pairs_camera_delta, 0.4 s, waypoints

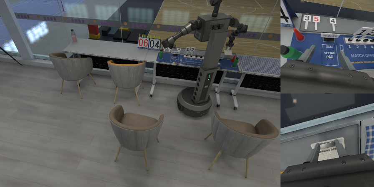R 1443 -722 2942, 6 70 71, 97 12 -20, 49. L 490 -692 2723, 29 9 95, 91 28 -31, 78. Base. Camera 2269, 0 -74 -67

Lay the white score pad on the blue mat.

R: position x=-56 y=-27 z=-82 rotation rx=+6.2 ry=-0.8 rz=+0.2 grip=-13 | L: position x=-1 y=+0 z=+0 | base forward=+0 left=+0 turn_left=+0.0
